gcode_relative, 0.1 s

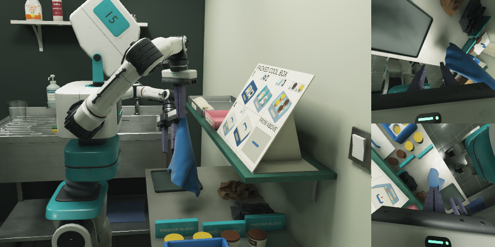R 377 -72 394, 5 0 -100, -75 67 -4, 2. L 346 130 195, -4 -59 -81, 62 -65 44, 46. Base. Camera 259 -1348 673, 10 97 -24, 99 -10 1

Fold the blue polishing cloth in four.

T1 G91 G1 X0.4 Y-0.3 Z0.4 A-0.1 B0.0 C-0.9 S0.0
T2 G91 G1 X1.3 Y-5.1 Z0.3 A-1.2 B2.2 C3.1 S49.0
